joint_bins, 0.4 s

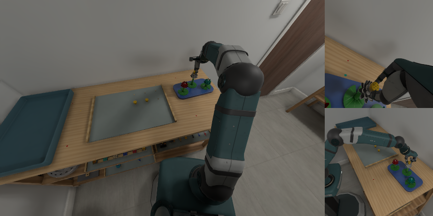R joints 0 31 76 35 0, 731 10 147, 0 0 -100, 100 -1 0, 9, tips 12 28 124, 17 60 126, 7 45 70. Torso joints 492. Camera 14 180 616, 60 6 -80, 10 -99 0

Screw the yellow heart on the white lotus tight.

128 128 128 128 128 44 121 112 131 129 144 132 128 128 128 128
